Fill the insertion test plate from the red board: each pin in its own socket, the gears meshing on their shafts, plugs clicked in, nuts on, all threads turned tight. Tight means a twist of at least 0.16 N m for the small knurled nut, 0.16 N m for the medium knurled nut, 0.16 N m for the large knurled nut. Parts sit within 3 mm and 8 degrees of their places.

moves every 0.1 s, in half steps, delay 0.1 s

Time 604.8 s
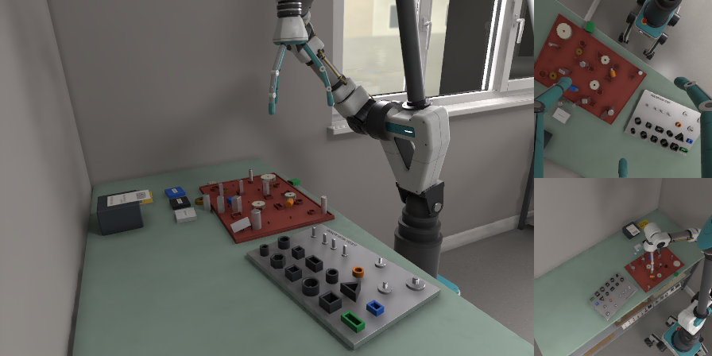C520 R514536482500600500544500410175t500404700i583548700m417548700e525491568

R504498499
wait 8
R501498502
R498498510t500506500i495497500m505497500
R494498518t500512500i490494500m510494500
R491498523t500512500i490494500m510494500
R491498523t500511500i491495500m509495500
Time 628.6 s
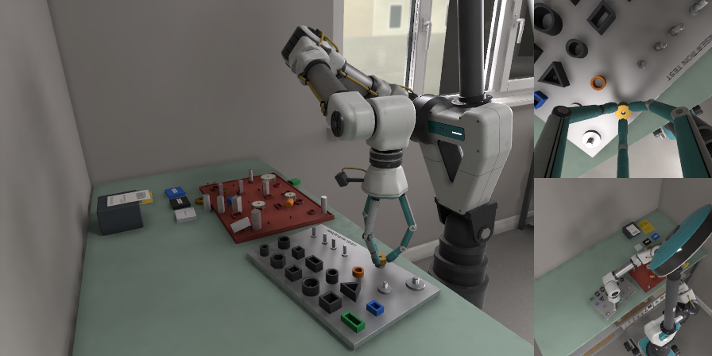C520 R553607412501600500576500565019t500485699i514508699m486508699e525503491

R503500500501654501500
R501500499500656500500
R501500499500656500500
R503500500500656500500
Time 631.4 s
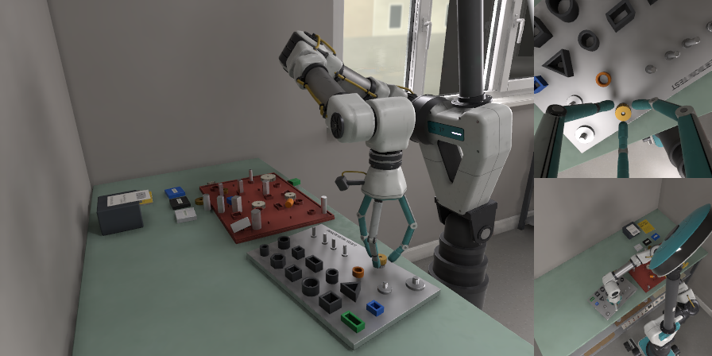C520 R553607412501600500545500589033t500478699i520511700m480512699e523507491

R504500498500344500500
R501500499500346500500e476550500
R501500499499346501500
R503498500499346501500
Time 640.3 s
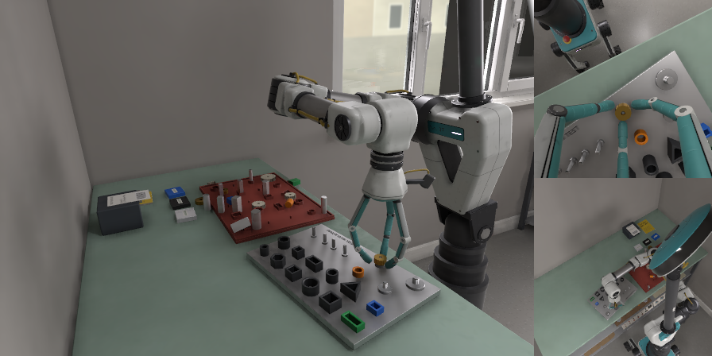C520 R553608412500600500454500411029t500479699i518510700m481511699e513531491

R501500499500392500500t500505500i495497500m504498500
R501498499499436501500t500505500i499500499m504498500
Rt500501500m504498500
Rt500503499i495497498m503499499
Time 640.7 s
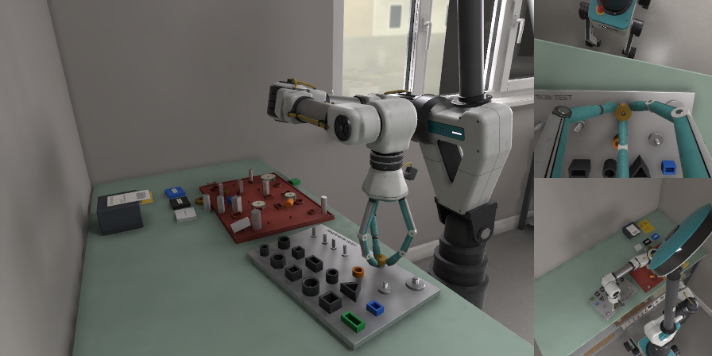C520 R553608412500600500509500400022t500484700i515509700m485508700e512535491

Rt500507497i490493497m507496497
Rt500509497i488492496m510495496
R504498498500508500500
R503498497500546500500e501488501
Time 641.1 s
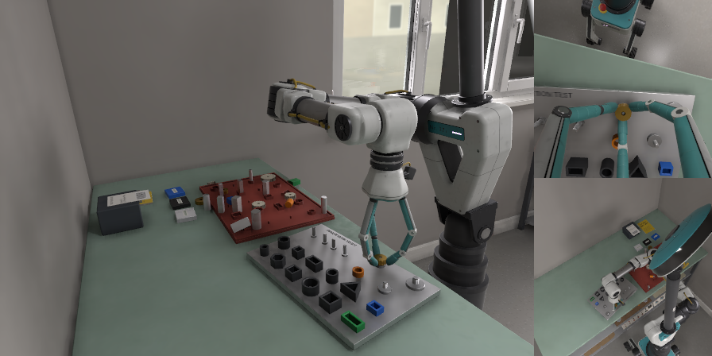C520 R553608412500600499511499401020t500484699i514509699m486508699e512535491

R503498497501590501500
R503498497501628501500
R503498500500646500500
R503498500500652500500e506476503
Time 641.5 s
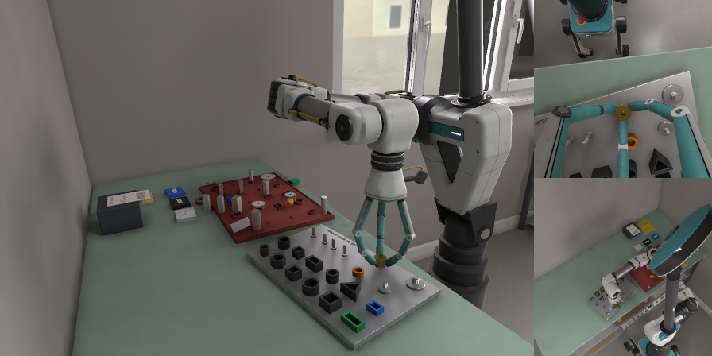C520 R553608412499600500466500406019t500484699i515508699m486508699e513533491

R501498499500654500500
R503498497500656500500t500510497i487493496m510493496e507470504
R503498497500656500500t500511496i485493495m512492495
R501498499500656500500t500512496i485492495m513492495e509466505
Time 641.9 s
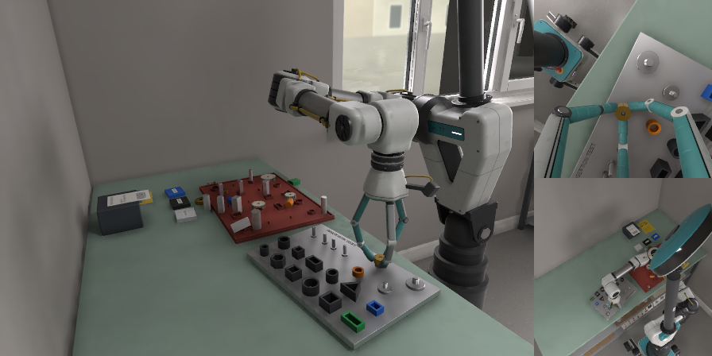C520 R553608412499600500408500461019t500484699i514508699m486508699e514529491

R501498499500656500500
R501498499500656500500
R501498499500656500500e510464506
R501498499500656500500
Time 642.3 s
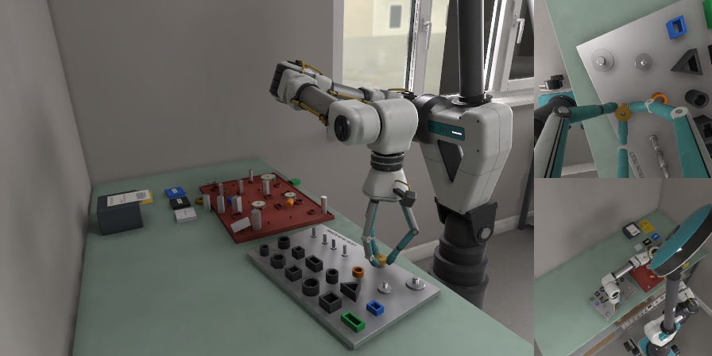C520 R553608412500600500409500542019t500485699i514508699m486508699e515523491

R501498499500656500500
R501498499500656500500
R503498500500656500500e520458502
R503498500500656500500
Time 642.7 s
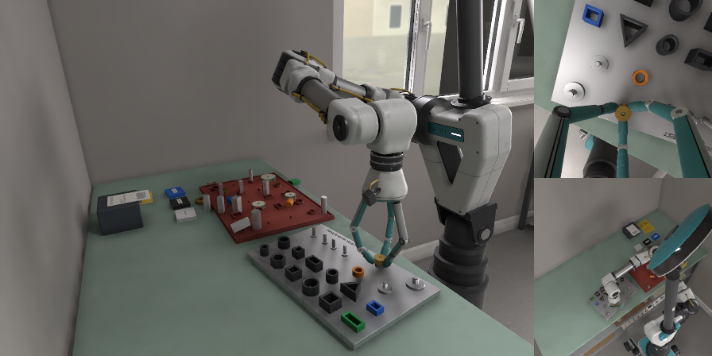C520 R553608412500600500470500595019t500485699i514508699m486508699e517517491

R503498500501656499500
R503498500501656499500t500509497i487493496m511493496e527450500
R503498500501656499500t500508497i489494496m509494496
R503498500501656501500t500509497i488494496m510493496
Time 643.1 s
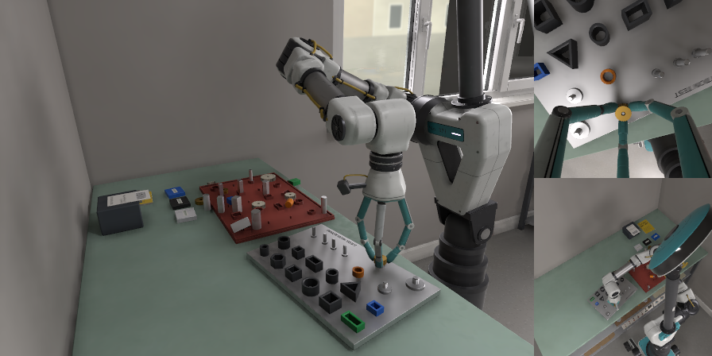C520 R553608412501600500550500587019t500484699i514508700m486508699e521510491

R503498500501656501500t500510497i486493496m511493496
R503498500500656500500t500510497i488494496m510494496
R503498500500656500500t500508498i489495497m508495497e544446493
R503498500500656500500
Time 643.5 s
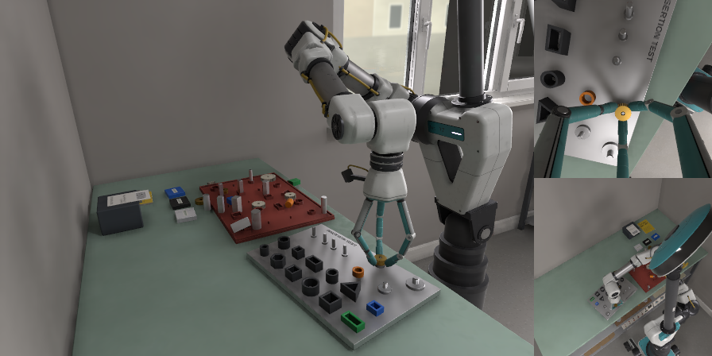C520 R553608412500600500598500521019t500484699i514508700m486508699e527501490

R503498500500656500500t500509497m509494496
R503498500500656500500
R501498499500648500500t500508498i492495497m508496497
R501498499500610500500t500502499i497498499m503499499
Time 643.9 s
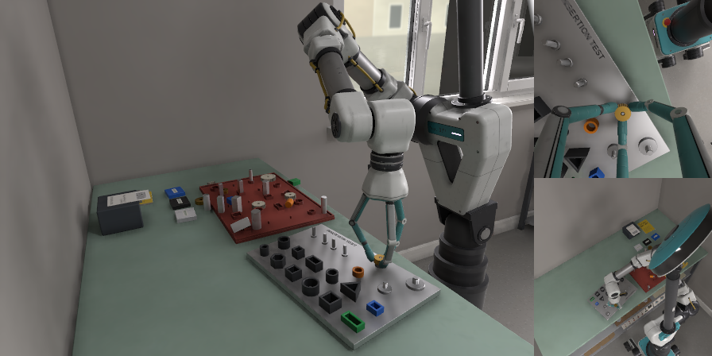C520 R553608412500600499582500442019t500484699i513508700m485507699e535492489

Rt500499500i501500500m500501500
R501498499500528500500t500499500i501501500m499500500
Rt500498500i501501500m498500500
Rt500498500i502502500m498501500
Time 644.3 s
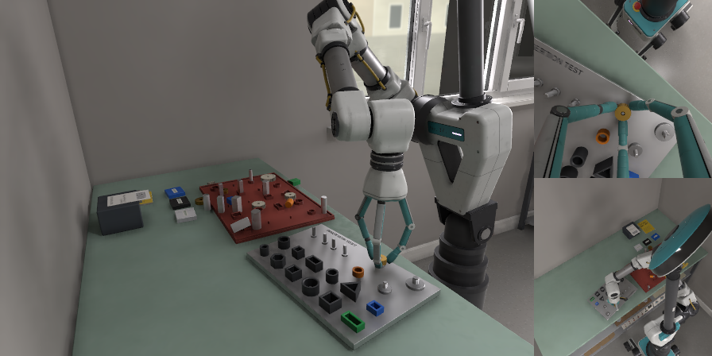C520 R553608412500600499555500416023t500482699i516508700m484509699e540488487

Rt500495500i504503500m496502500
Rt500496500
Rm498502500
hold
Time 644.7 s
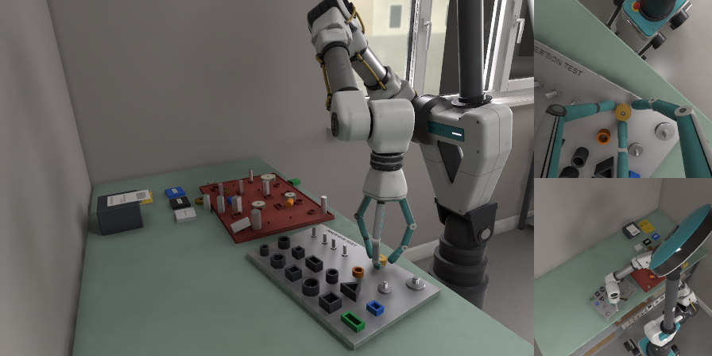C520 R553608412500600499554500416033t500477699i520511700m480511699e541488487

R503498500500492500500
R503498500500454500500
R503498500500408500500
R504500498500372500500
R501500499500354500500
